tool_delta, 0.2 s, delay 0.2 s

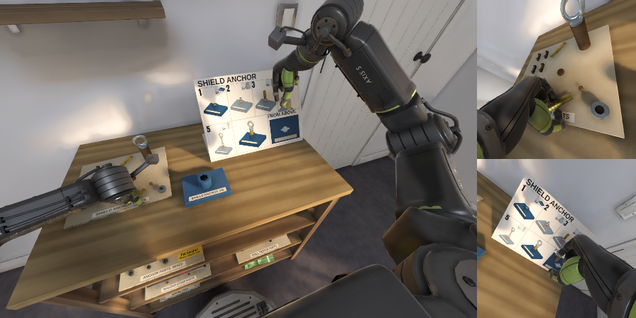R 120 238 479, 0 100 0, -33 0 94, 8, tips 15 30 124, 15 63 125, 6 44 75, -10 40 66, -21 39 60. L -338 494 307, 3 100 6, 82 1 -57, 15, tips 17 -26 106, 17 -68 107, 6 -44 74, -10 -40 66, -21 -39 59. Base. Camera 499, 0 71 70, 100 0 0

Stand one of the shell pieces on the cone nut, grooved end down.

R522495497500509494499t500500500i499500500m500500499r500500500l500500499 L500500502500500500493t501495500i501505500m500500499r500500500l500500499 B500500500
